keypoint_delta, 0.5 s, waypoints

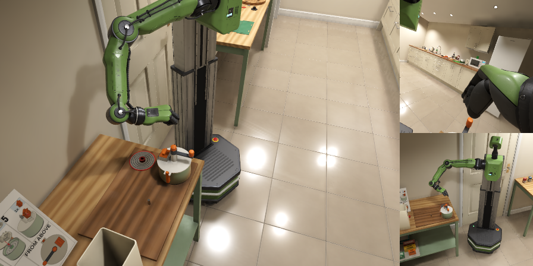R -86 734 836, 46 81 37, 87 -50 0, 0, tips 21 44 80, 18 48 125, 6 44 74, -10 40 66. Base. Camera 1035, 1 69 72, 100 -2 0

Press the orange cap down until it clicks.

R502484509507480530506477530t500500500i500500500m500500500r500500500 B500500500
